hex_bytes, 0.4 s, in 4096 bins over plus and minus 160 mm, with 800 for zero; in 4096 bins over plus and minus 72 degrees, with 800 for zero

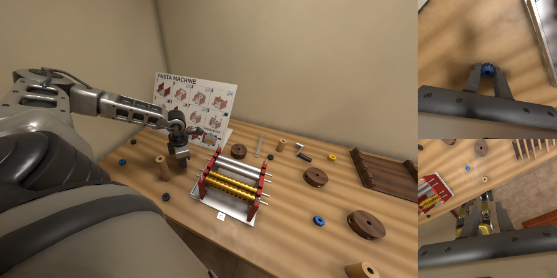R 370 56 24, 0 100 0, 77 0 -64, 31. L -107 466 370, 0 100 1, 32 1 -95, 24. Base. Head 40 42. Camera 1322, 0 67 74, 100 0 0

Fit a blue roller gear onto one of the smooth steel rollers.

800800800800800800B7A7FF7FF75A800800800FFF800800800800800
